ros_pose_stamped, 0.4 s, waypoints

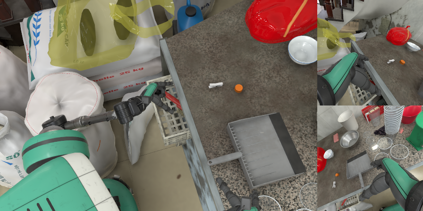R 577 -53 1037, 15 77 -62, 75 -49 -44, 96, tips 15 -12 123, 21 106 124, 4 106 125, -13 107 122, -28 104 102. L 504 358 828, 74 -21 -63, -27 -96 1, 72, tips 15 12 123, 15 -106 124, 6 -43 75, -10 -40 67, -21 -39 61. Camera 375 -148 2001, 6 38 -92, 96 -28 -5
right_pose: {position: {x: 0.5772, y: -0.0531, z: 1.0371}, orientation: {x: -0.830, y: -0.347, z: -0.241, w: 0.364}}
right_gripper: {position: 0.0960}
right_thumb: {thumb_x: 0.0149, thumb_y: -0.0120, thumb_z: 0.1231}
right_index: {index_x: 0.0211, index_y: 0.1056, index_z: 0.1242}
right_middle: {middle_x: 0.0039, middle_y: 0.1063, middle_z: 0.1253}
right_ring: {ring_x: -0.0126, ring_y: 0.1067, ring_z: 0.1216}
right_little: {little_x: -0.0281, little_y: 0.1043, little_z: 0.1022}
left_pose: {position: {x: 0.5035, y: 0.3583, z: 0.8281}, orientation: {x: 0.896, y: -0.123, z: 0.423, w: 0.061}}
left_gripper: {position: 0.0716}
left_thumb: {thumb_x: 0.0149, thumb_y: 0.0124, thumb_z: 0.1228}
left_index: {index_x: 0.0153, index_y: -0.1055, index_z: 0.1238}
left_middle: {middle_x: 0.0060, middle_y: -0.0429, middle_z: 0.0751}
left_ring: {ring_x: -0.0100, ring_y: -0.0397, ring_z: 0.0673}
left_little: {little_x: -0.0213, little_y: -0.0388, little_z: 0.0610}

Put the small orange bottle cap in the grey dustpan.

right_pose: {position: {x: 0.5771, y: -0.0530, z: 1.0371}, orientation: {x: -0.830, y: -0.347, z: -0.241, w: 0.364}}
left_pose: {position: {x: 0.5405, y: 0.3609, z: 0.8308}, orientation: {x: 0.885, y: -0.183, z: 0.418, w: 0.090}}
left_gripper: {position: 0.0481}
left_thumb: {thumb_x: 0.0150, thumb_y: -0.0068, thumb_z: 0.1242}
left_index: {index_x: 0.0154, index_y: -0.0907, index_z: 0.1250}
left_middle: {middle_x: 0.0060, middle_y: -0.0439, middle_z: 0.0746}
left_ring: {ring_x: -0.0100, ring_y: -0.0398, ring_z: 0.0657}
left_little: {little_x: -0.0214, little_y: -0.0389, little_z: 0.0593}
